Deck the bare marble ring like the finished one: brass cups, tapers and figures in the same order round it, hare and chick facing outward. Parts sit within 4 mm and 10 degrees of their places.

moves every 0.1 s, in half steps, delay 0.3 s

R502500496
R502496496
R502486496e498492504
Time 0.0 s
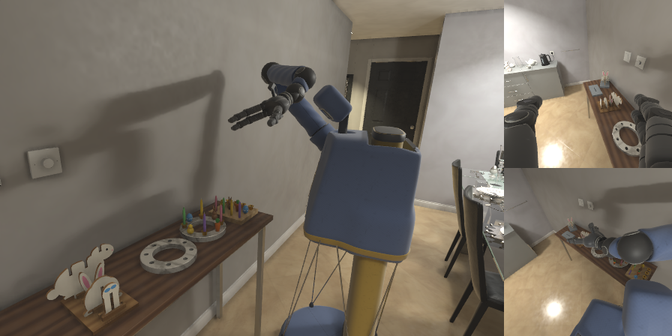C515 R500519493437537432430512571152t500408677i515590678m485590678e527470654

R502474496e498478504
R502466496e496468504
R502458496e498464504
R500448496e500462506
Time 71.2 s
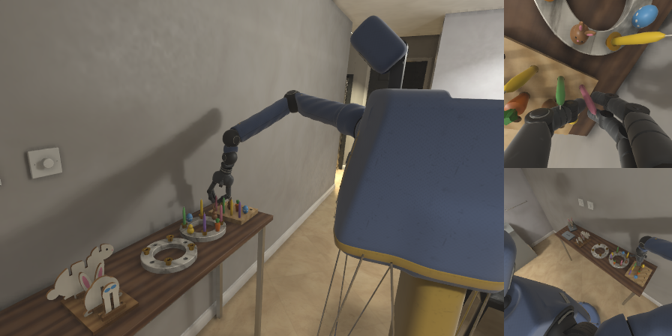C515 R456636607473594520405470508004t500485677i515515679m485509678e558505645

R501470497t500506498i500493498m500499499
R502452496t500505499
R501436494e512468500
R500416488e508456495
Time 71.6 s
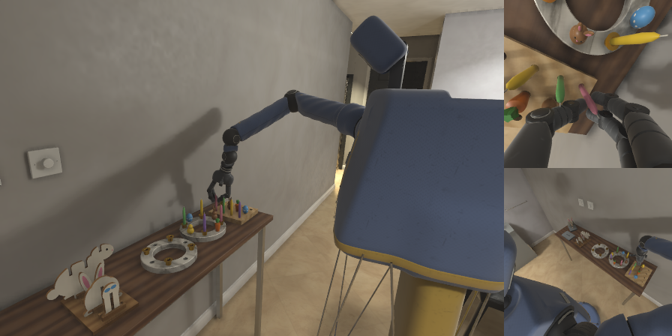C515 R456634607472594520405470508001t500487676i515514679m485508677e558505645

R495408474500498500500e503454491
R487418447499492498500e486460483
R479438420497486499500e470470476
R476460405496482501500e465482475
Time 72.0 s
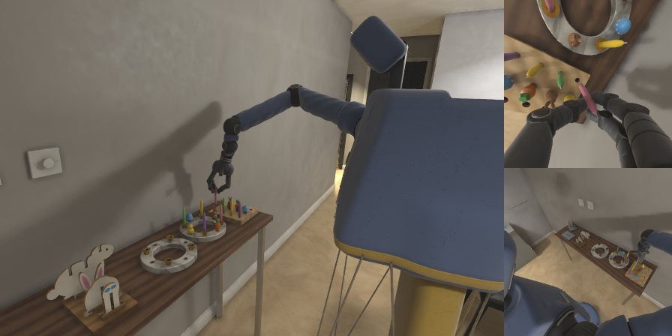C515 R456619605472594520405470507001t500488677i515514679m485507676e561497645

R475474397494480499500e460492476
R475486397494480499500e453498471
R474490395496480501500e450498468
R476492394498480501500e444498462
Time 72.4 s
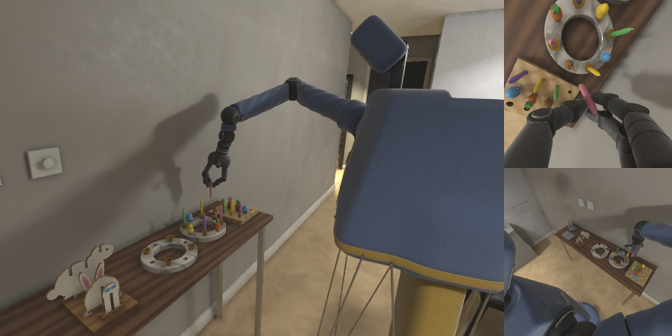C515 R451607587470594515405470497001t500488677i515514679m485507676e556489640

R476494394500482500500e442496459
R475498392500480500500e439500454
R475504392501476502500e439504451
R474506395501476502500e441506450
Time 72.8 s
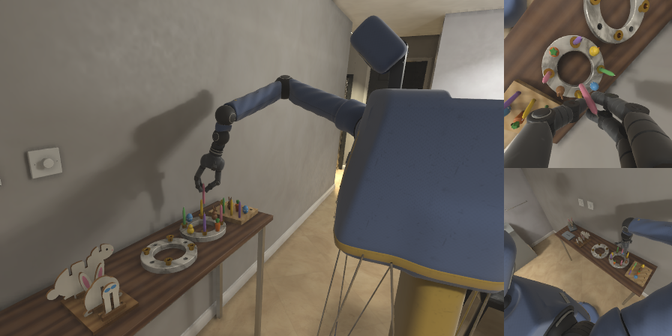C515 R445606564469595508406470483001t500488677i515514679m485507676e543487631

R475508397500478500500e441510446
R476512394500478500500e439514444
R476514394503478501500e439516440
R475518397503480501500e440518437
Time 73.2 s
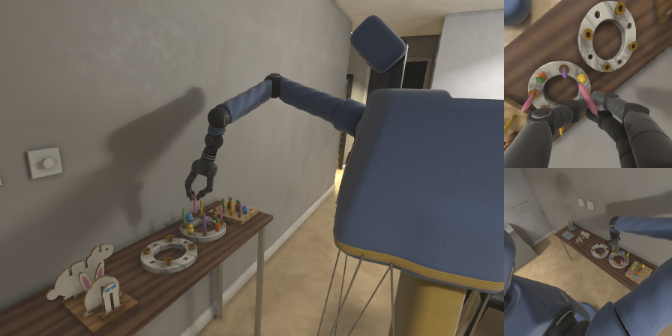C515 R439607540467594504410470467001t500488677i515514679m485507676e529486619

R475520397501482502500e443518435
R475522397501484502500e444518429
R475522397501486502500e446524428
R475524397501486502500e450528430
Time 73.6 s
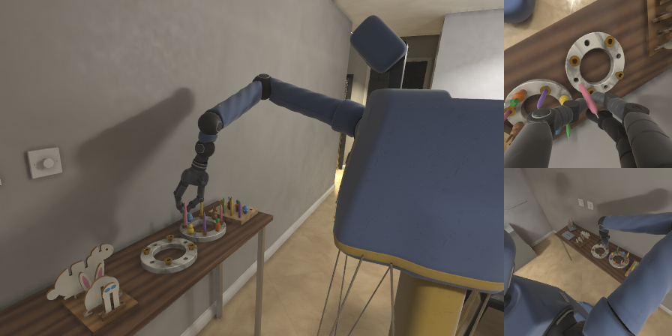C515 R433612517467595500417471453001t500488677i515514679m485507676e514488604

R479526402499486503500e454526430
R482526418499486503500
R487522439499488503500
R494524466499492503500
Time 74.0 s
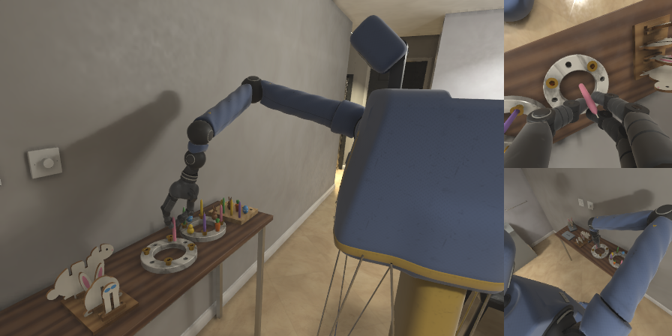C515 R427617495467594497423472443001t500488677i515514679m485507676e502492587

R500524488
R501512497
R502502499
hold
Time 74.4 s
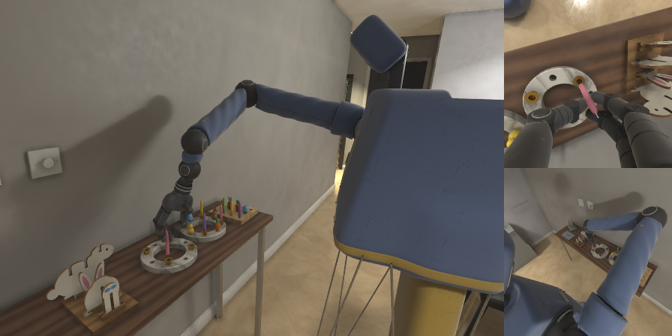C515 R425624483466594495427471438001t500488677i515514679m485507676e496497577

hold
R502504496499500498500
R503512498
R503514498
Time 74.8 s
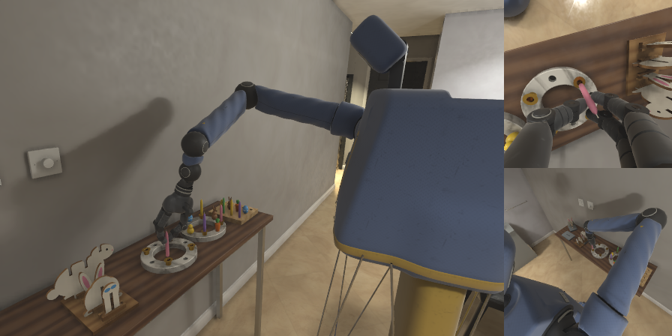C515 R425625484466594495427470438001t500488677i515514679m485507676e495498577

R503510498
R502508496e497506495
R501508497
R501504497
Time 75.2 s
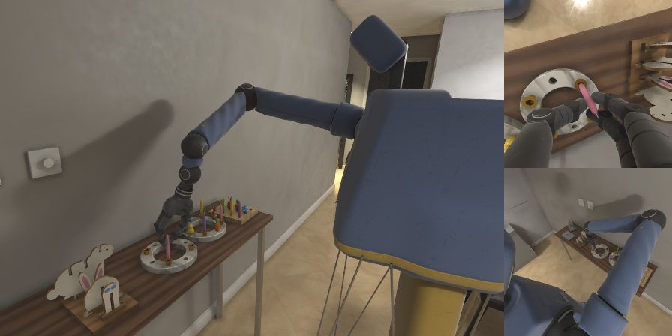C515 R425627484467594494427470438001t500488677i515514679m485507676e495501577

hold
hold
R502504499
R501510497
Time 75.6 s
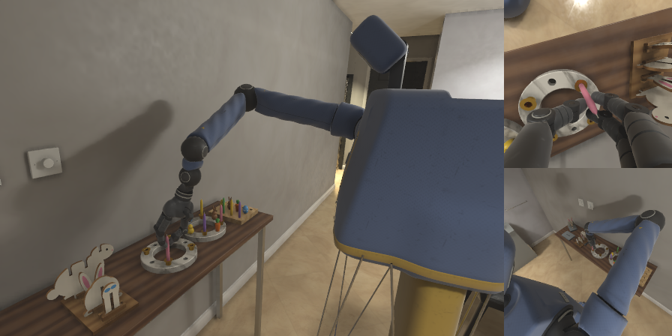C515 R425629483467594494427470438001t500488677i515514679m485507676e495501577

R501514497
R502512496
R503506498
hold
hold
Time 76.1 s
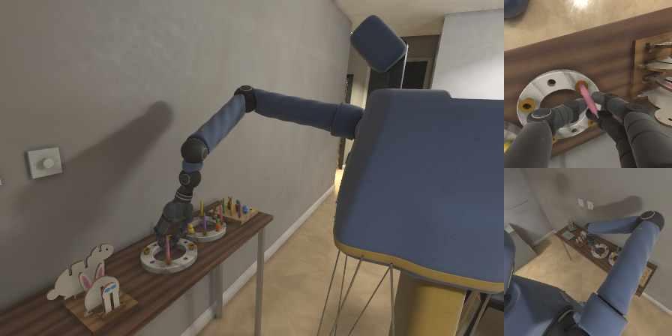C515 R425631484467594494427470438001t500488677i515514679m485507676e494503577

hold
R501498497t500502499i500496499
Rt500499500i500499500
Rt500498500i500501500m500502500
Rt500497500i500503500m500503500
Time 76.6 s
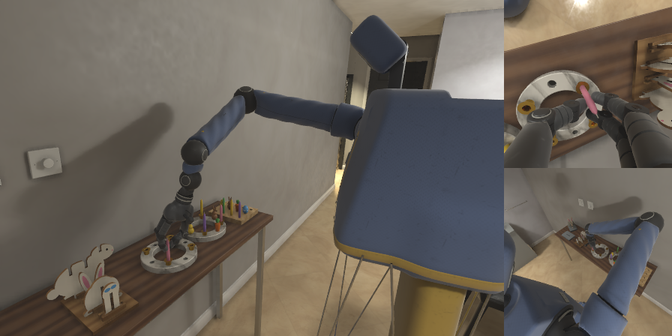C515 R425632484467594494427470438001t500488677i515514679m485507676e494504577

Rt500497500i500504500m500505500
Rt500492500i500508500m500509501
Rt500491499i500507499m500512501
Rm500510501
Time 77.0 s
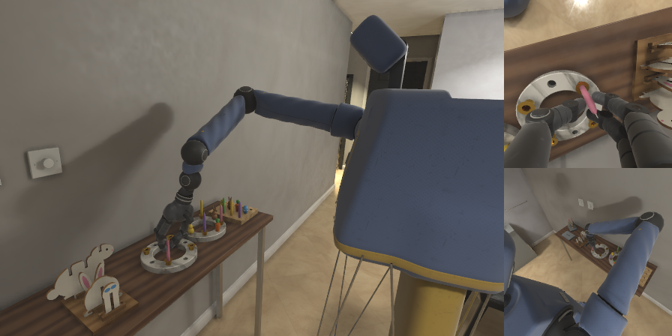C515 R425632484467594494427470438006t500485677i515517679m485509676e494504577

Ri500501499
Rt500499500m500503501
R501488497
R501470497
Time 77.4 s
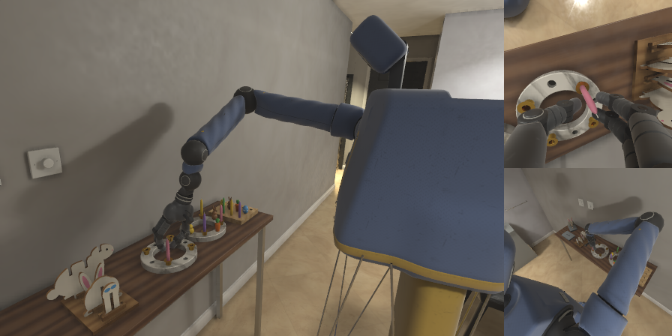C515 R425632484467594494427470438022t500477677i515523679m485520677e494504577

R502452499e508470505
R504438502e512460507
R508430519500502500500e520454520
R519434547501508497500
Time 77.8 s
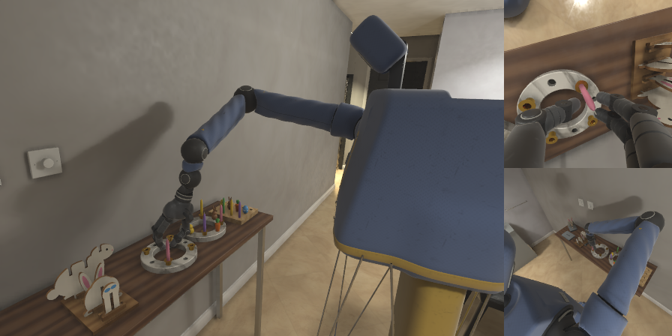C515 R425630484466594494427470438025t500475676i515523678m485523678e495502577

R527442571501512497500
R533454586502512499500
R535462594502514499500e551478574
R535466594499516498500e555478574
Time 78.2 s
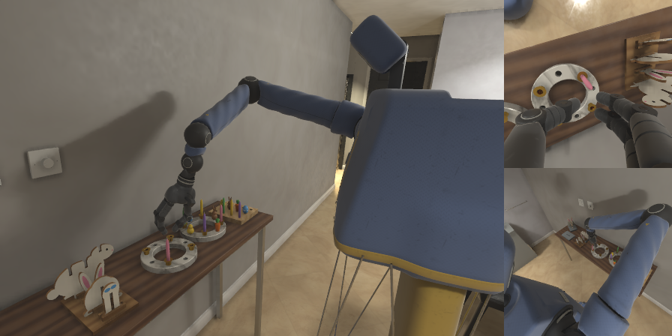C515 R427616489467594495426471440025t500476676i515523678m485523678e500492582

R536472596499516498500e560480573
R537480597499518498500e560494573
R536486598499520498500e560500570
R536494598499522498500e560502566
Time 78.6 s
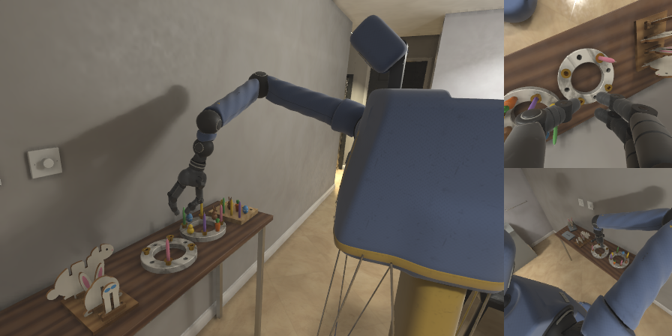C515 R434607510467594498419471449025t500476676i515523678m485523678e511485599

R537500597502524499500e558506563
R537504597502524499500e558512560
R537510597499522498500e563514559
R535514597500520500500
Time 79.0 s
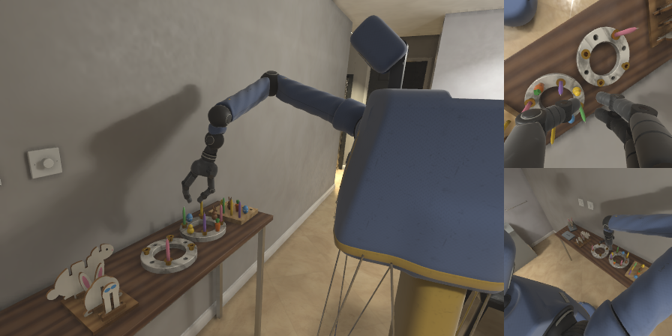C515 R443604533467595502412470462025t500476676i515523678m485523678e526484615

R536516596502518499500
R537520597503518498500e558522548
R536520596504516499500e560516544
R535522594504514499500e563518545
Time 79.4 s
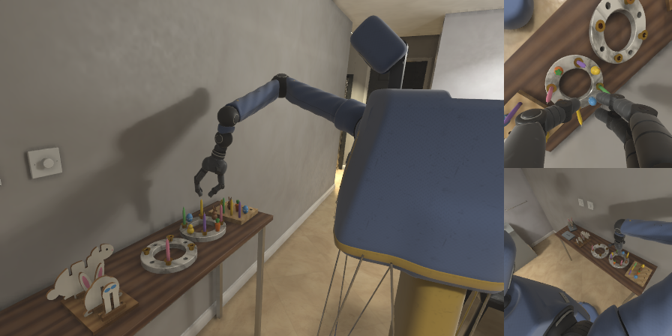C515 R450607556468595507407470477025t500476676i515523678m485523678e540486629

R536524596506512498500e562522543
R535526594506512498500e556526538
R532526582507514500500e547526531
R527524566506514501500e536520522
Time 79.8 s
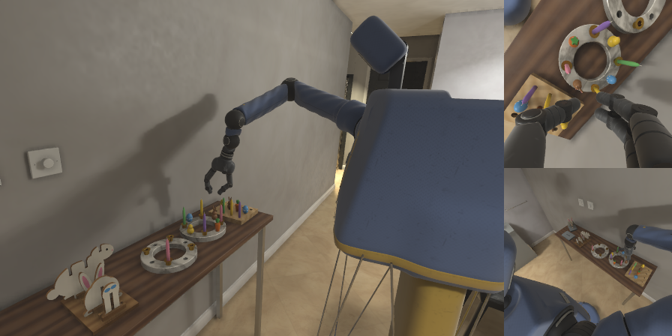C515 R458612578470595512405471488025t500476676i515523678m485523678e554490639

R517524541504510499500
R508524516
R502518503503502501500
R502506499
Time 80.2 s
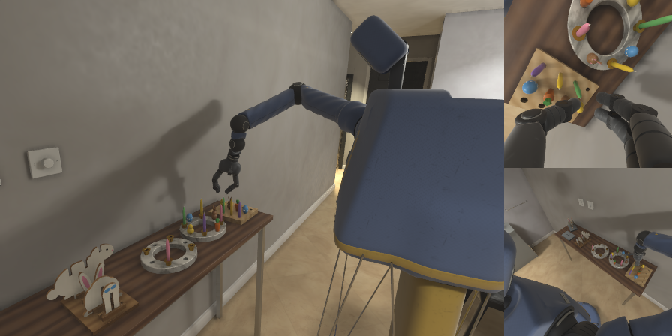C515 R466619599472594519404472498025t500476676i515523678m485523678e565495646

hold
R502496496500500500500
hold
R501508497t500501500i500498500m500498500
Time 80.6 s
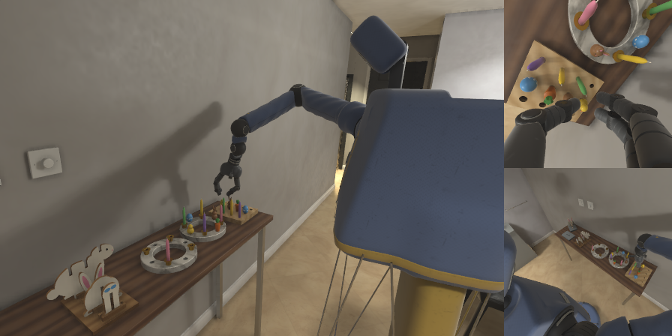C515 R466623600472594520404472499025t500476676i515523678m485523678e564497646

R501524497t500504499i500496499m500496499
R501538497t500501500i500499500m500499500
R501548497t500504499i500497499m500497499
R502546496t500500501i500499500m500499500e491528501
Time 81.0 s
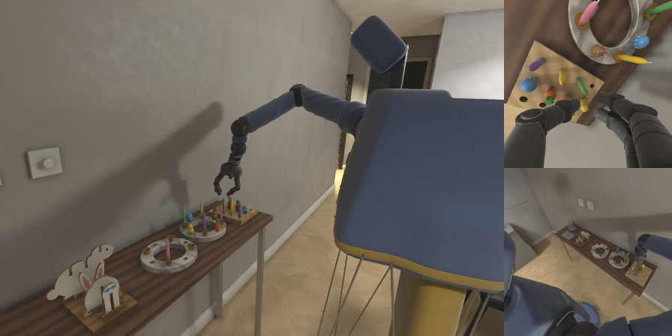C515 R466624600472594520404472499024t500476676i515523678m485522678e564497646

R502534496t500503499i500497499m500497499e493518500
R501516497t500499501i500501501m500501501
hold
hold
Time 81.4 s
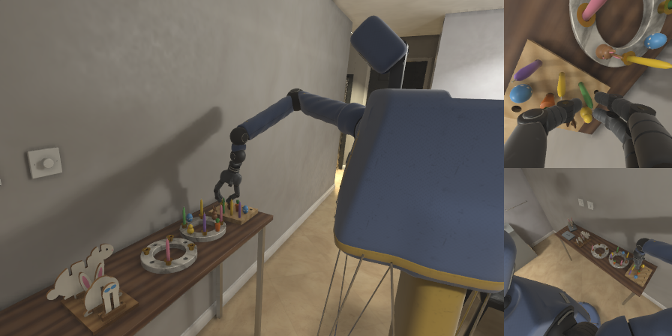C515 R466634600473594520404472499018t500479676i515520678m485519678e562503646

Rm500501500
hold
R501498497t500506500i500494500m500494500
Rm500495500
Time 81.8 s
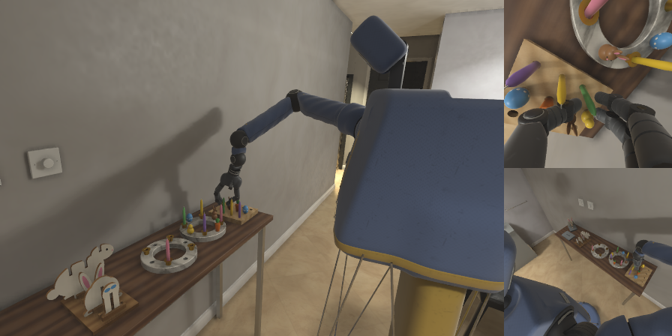C515 R466636600472594520404472499020t500478677i515521678m485520678e561504646

Rt500506500i500494500m500494500
Rt500506500i500494500m500494500
Rt500506500i500494500m500494500
Rt500501500i500498500m500494500
Rt500502499i500497499m500499500
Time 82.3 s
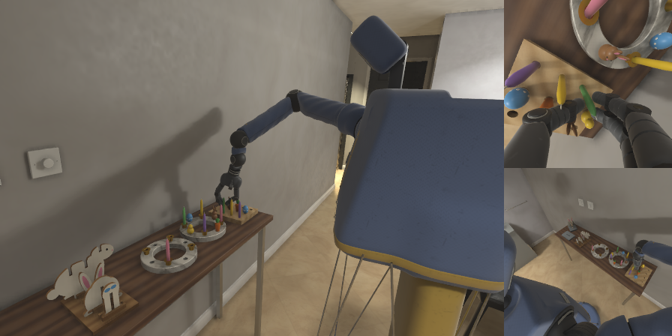C515 R466637600472594520404472499009t500483677i515515679m485516678e561504646

Rt500505498i500494498m500498499
Rt500507497i500493497m500498498
hold
R501490497m500498499
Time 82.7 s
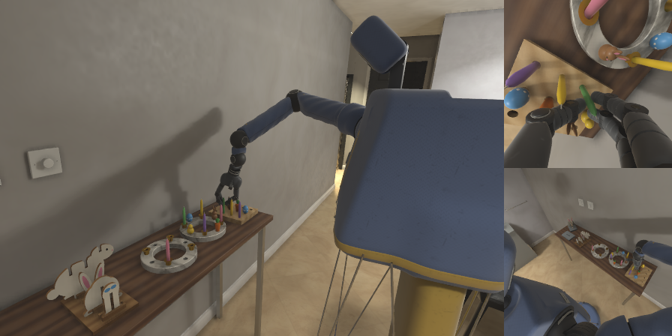C515 R466636600472594520404472499004t500485677i515514679m485510678e561504646

R501478497t500506498
R502460496
R502444496
R498428494e513464498
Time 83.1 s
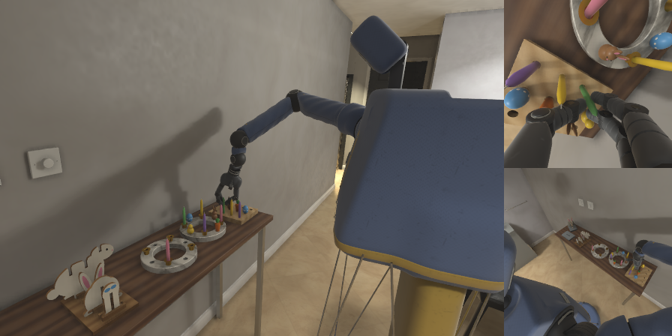C515 R466636600472594520404472499001t500487677i515514679m485508677e561504646

R494412487e507454493
R479412468499498498500e494456487
R463428443497492499500e469464475
R449448426497486499500e453474469
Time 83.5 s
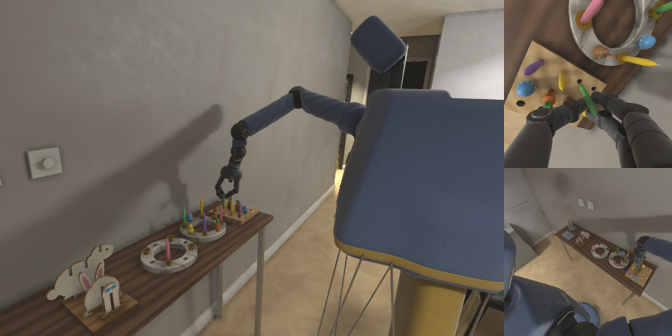C515 R466625600472594520404472499001t500487677i515514679m485507677e564498646

R445464416497482499500e445486467
R442476411496480501500e440494463
R441486410496480501500e438496460
R441494410498480501500e433502456
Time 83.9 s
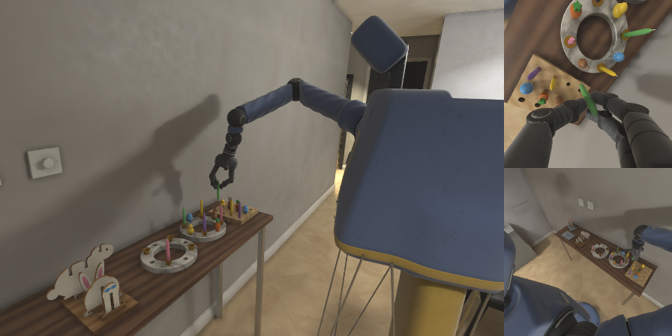C515 R459609589471594517404472493001t500487677i515514679m485507677e558489641

R443502409501478502500e432506454
R441510410501476502500e433510453
R442516411501478502500e434514450
R443522413501482502500e432522447
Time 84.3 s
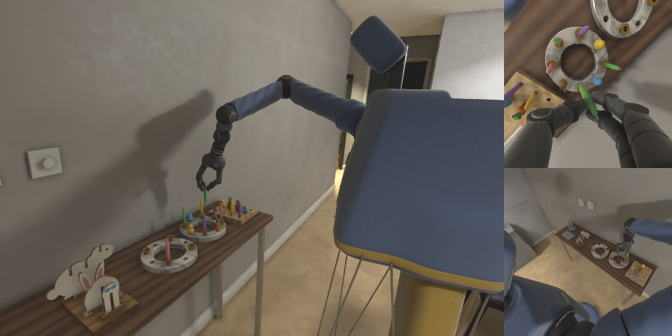C515 R445606569469595510406472479001t500487677i515514679m485507677e543487631

R443528413501484502500e430526441
R444530415501486502500e432526437
R446534414504486502500e434530436
R451532422502488503500e442532440
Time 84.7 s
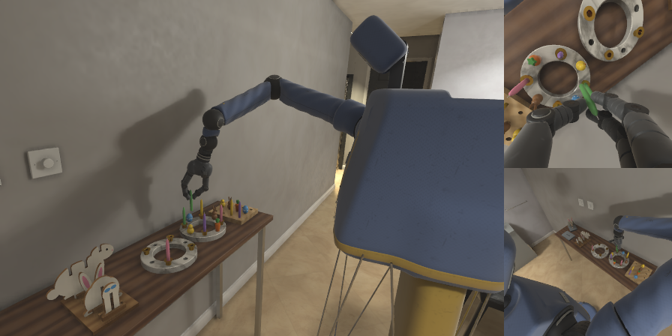C515 R430611547468594506411472463001t500487677i515514679m485507677e523490614

R461532437501488502500e455532453
R476530460501492502500e471528471
R490526481499496503500
R498520494
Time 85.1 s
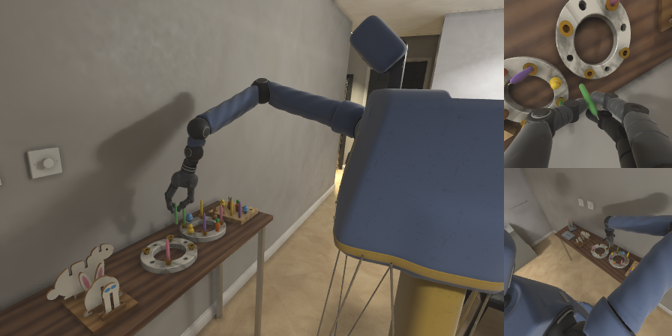C515 R419618531467594505415473455001t500487677i515514679m485507677e512494603

hold
hold
hold
hold
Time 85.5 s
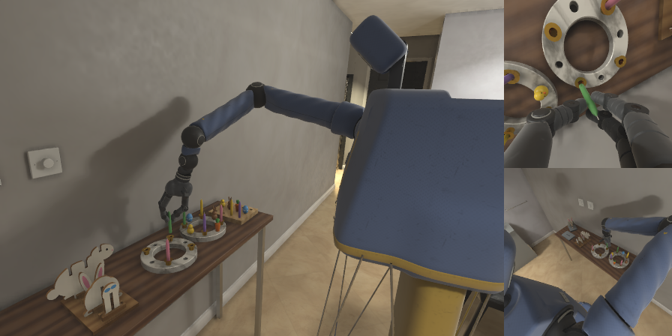C515 R416625526466594504417472451001t500487677i515514679m485507677e507498599

R501506497
R499512498497500499500
R500514500
R502512499498500501500
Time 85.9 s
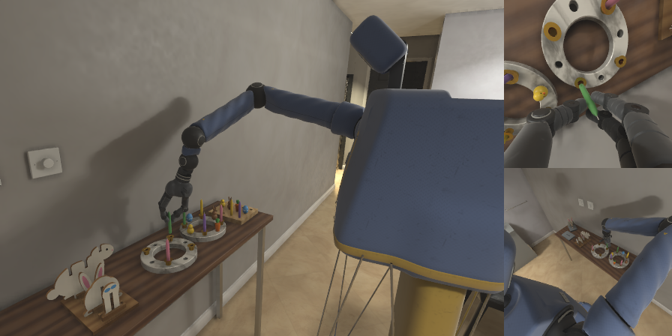C515 R415625526466594503417472451001t500487677i515514679m485507677e507498599

R502512496
R502510496
R501504497
hold
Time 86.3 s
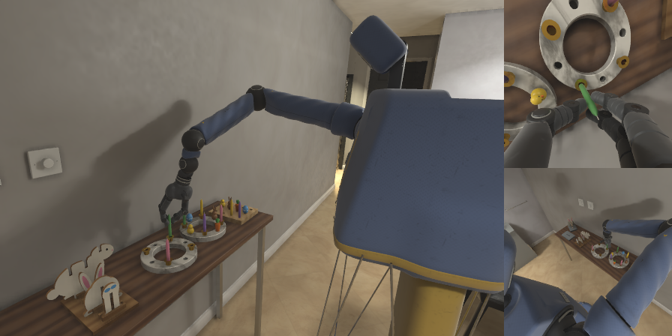C515 R415628526466594502417471452001t500487677i515514679m485507677e507501600

hold
hold
R501502497
R501508497
R503512498
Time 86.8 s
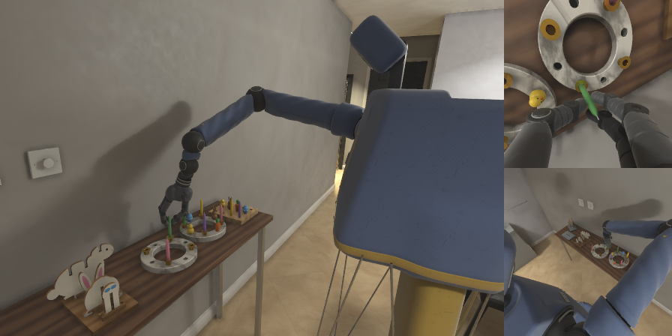C515 R415630526466594502417471452001t500487677i515514679m485507677e507503600

R503512498e495510496
hold
hold
hold
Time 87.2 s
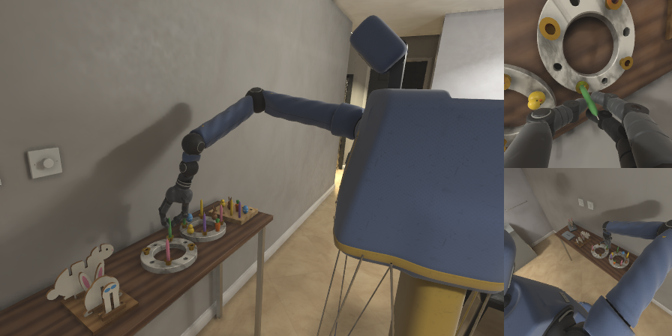C515 R415632526466594502417471452001t500487677i515514679m485507677e507504600

R501498497
hold
hold
hold
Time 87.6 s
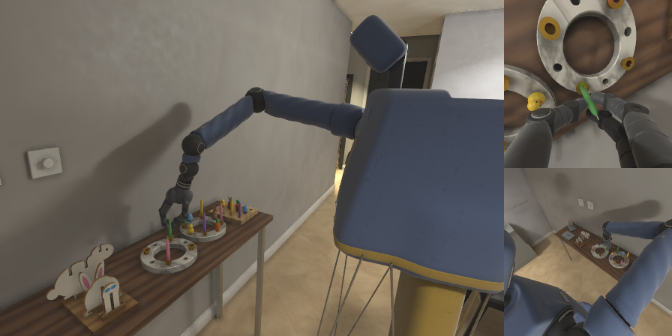C515 R415633526466594502417471452001t500487677i515514679m485507677e507504600

Rt500504498
Rt500502499i500497499
Rt500499500i500501500
Rt500498500i500502500m500502500
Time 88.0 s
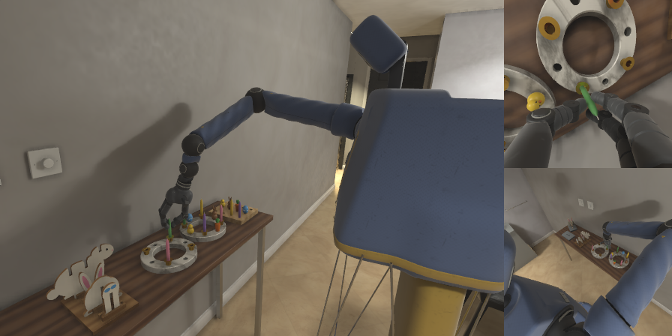C515 R415633526466594502417471452001t500487677i515514679m485507677e507504600

Rt500497500i500503500m500504500
Rt500496500i500504500m500505500
Rt500491500i500508500m500511501
Ri500506499m500511501
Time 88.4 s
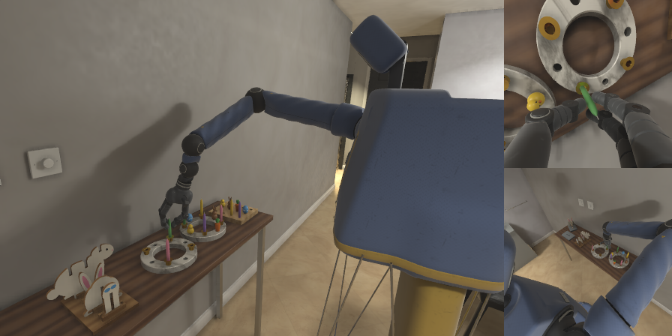C515 R415633526466594502417471452004t500485677i515516679m485508677e507504600

Ri500503499m500509501
hold
hold
R502486499
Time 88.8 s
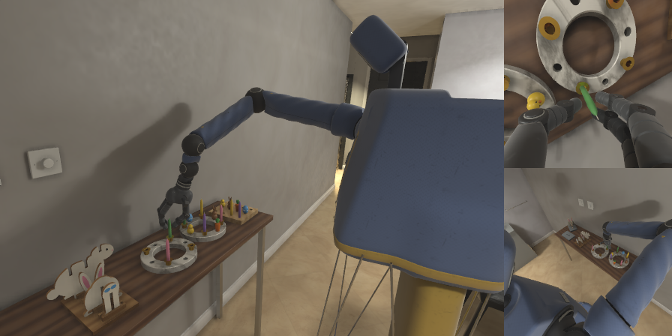C515 R415633526466594502417471452021t500477677i515522679m485518677e507504600

R502468499
R501446497
R503428498e511460502
R514424510e520456513
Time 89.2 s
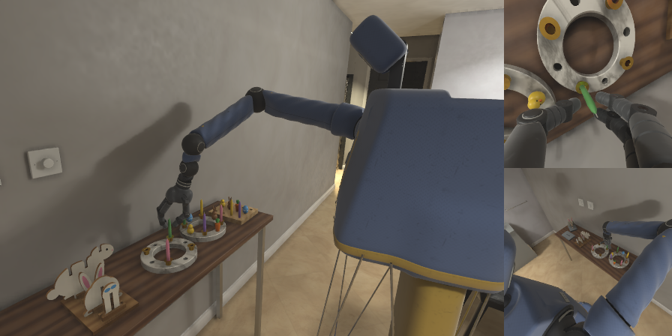C515 R415631526466594502418471452023t500476677i515522678m485521678e507503600

R529432529500504500500e534460530
R546450549499506498500e545472547
R561466563499508498500e554480558
R566478572501510497500e561486563
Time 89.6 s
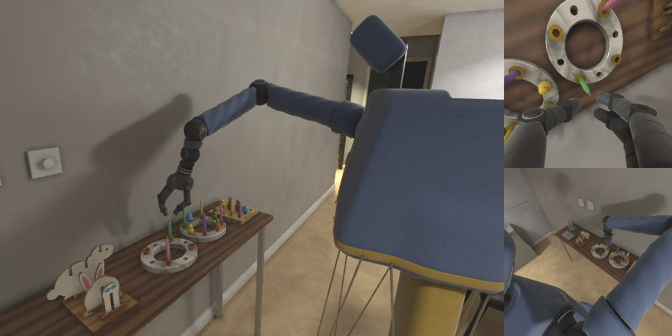C515 R417616528465594502417471452023t500476677i515522678m485521678e510495602

R569484572501512497500e563492564
R570492571501512497500e560500559
R570496571501512497500e565500560
R569500572501514497500e566504557
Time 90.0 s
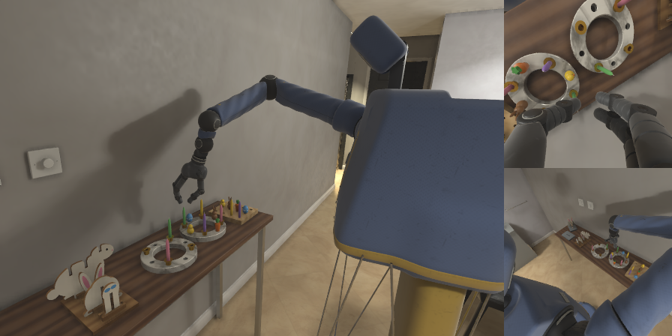C515 R431610543466594504414471458023t500476677i515522678m485521678e523488614

R569504572501514497500e568508556
R569508572502514499500e568510553
R569512572502514499500e570516552
R568514570502512499500e576518553
